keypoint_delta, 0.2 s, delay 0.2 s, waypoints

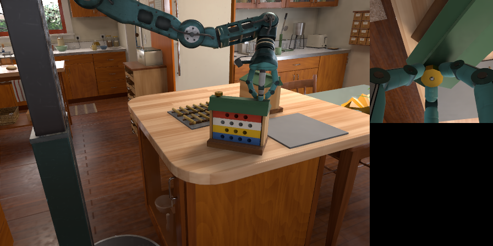R 259 259 897, -1 100 0, 30 0 95, 23, tips 0 -19 151, 17 10 151, -17 10 151. Base. Camera 1377, -1 37 93, 100 3 0

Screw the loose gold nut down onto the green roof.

R501498499509501513491500491t500500500i500500500m500500500 B500500500
